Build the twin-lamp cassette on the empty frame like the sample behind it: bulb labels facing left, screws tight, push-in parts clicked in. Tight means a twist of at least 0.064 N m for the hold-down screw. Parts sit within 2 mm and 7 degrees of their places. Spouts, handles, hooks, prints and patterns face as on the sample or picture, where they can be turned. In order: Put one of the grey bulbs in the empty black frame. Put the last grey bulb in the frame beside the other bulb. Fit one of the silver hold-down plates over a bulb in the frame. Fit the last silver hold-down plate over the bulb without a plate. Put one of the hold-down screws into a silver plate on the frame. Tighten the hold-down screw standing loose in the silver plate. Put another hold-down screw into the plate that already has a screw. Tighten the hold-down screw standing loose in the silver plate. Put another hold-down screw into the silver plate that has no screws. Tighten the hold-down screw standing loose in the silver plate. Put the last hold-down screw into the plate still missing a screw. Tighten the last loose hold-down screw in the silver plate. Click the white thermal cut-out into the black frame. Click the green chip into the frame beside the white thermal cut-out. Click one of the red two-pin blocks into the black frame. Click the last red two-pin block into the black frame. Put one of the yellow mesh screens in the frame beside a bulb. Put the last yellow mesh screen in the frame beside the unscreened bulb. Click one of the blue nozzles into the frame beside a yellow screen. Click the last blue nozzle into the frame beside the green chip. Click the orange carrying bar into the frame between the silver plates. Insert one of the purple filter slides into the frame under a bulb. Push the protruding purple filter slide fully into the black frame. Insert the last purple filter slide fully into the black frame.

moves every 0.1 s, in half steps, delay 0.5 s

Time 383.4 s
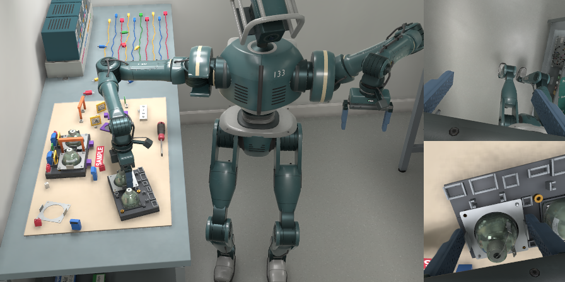C539 R422830611500600500533500406085e404767683 L611763590499600499400499508110e654719651

R500500500500500500510
R500500500500500500507
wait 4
R500488500
R500470500
R500442500
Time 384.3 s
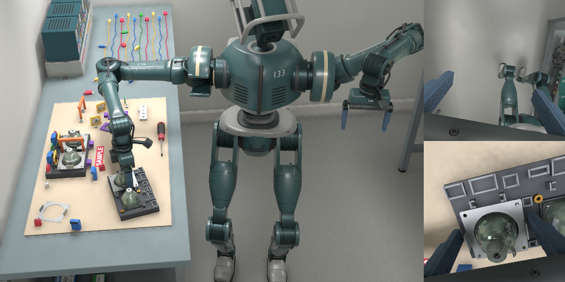C539 R422830611500600500533500406092e404767683 L610763590499600499400499508110e654719651

R500424500
R500432500
R500454500
R500478500
R500492500
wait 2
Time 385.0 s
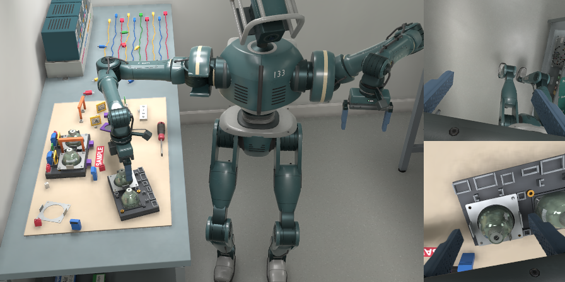C539 R422817611500600499533500406092e404766684 L611763590499600499400499508110e654719651

B501500500
B509501500
B522504500
B538507501
B551509501
B557510501
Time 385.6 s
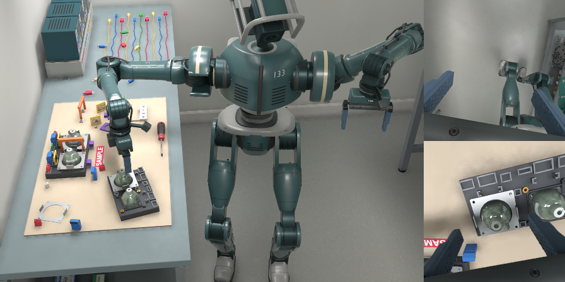C539 R422813611500600500533500406092e404766683 L610763590499600499400499508110e654719651

B557510500
B551509500
B540507500
B524504501
hold
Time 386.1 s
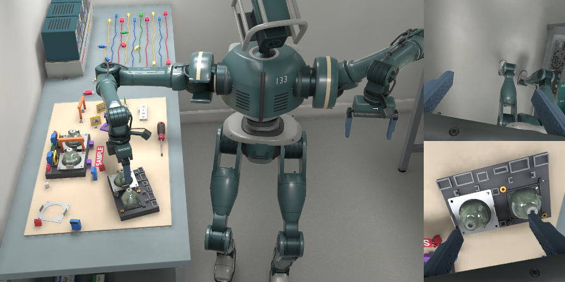C539 R424813591500600500534500406092e405766663 L612763570499600499400499508110e655719631

R500498504
hold
hold
hold
hold
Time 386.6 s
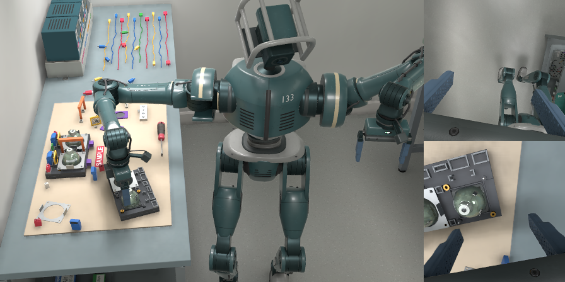C539 R425813572500600500534500406092e407766645 L614763552499600500400499508110e657719613

hold
R490500502500510500500
R477500501500522500506
R454500505500544500500
R434500508500564500500
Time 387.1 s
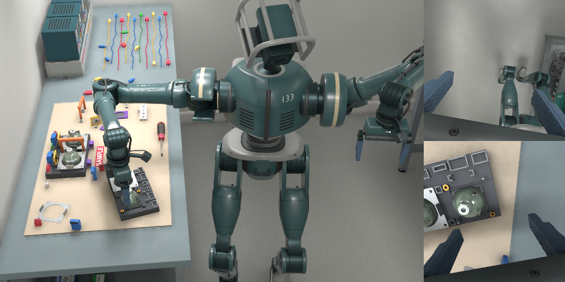C539 R425813574500600500534500406092e407766646 L614763553499600499400499508110e657719614

R417500510500584500500
R408502510500592500500
R401502511500598500500
R400502510500600500500
R401510511500600500500
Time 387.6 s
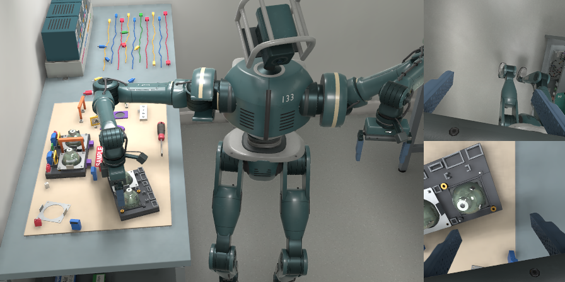C539 R417813574500600500505500400098e407765648 L614763553499600499400499508110e657719614

R401522511499598502500
R401544511501598503500
R401562511502598501500
R411570509500590500500
R426568508499576502500
